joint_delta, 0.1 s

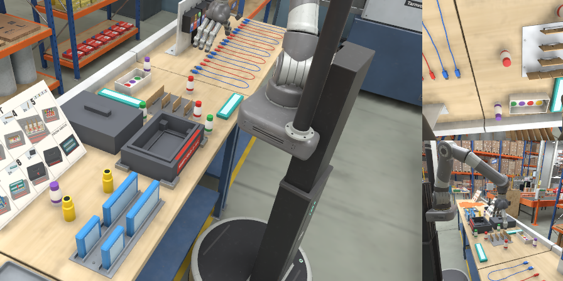R joints 64 29 45 104 -40 66 -121, 529 -248 279, 3 1 -100, -5 100 1, 152, tips 0 -110 163, 30 112 165, 0 112 165, -30 112 165. Torso joints 904. Base. Camera -308 1117 965, 39 -69 -61, -81 -57 12

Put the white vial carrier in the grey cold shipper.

R428553482468476470563500t500497499i500503498m500503498r500503498 B500500500
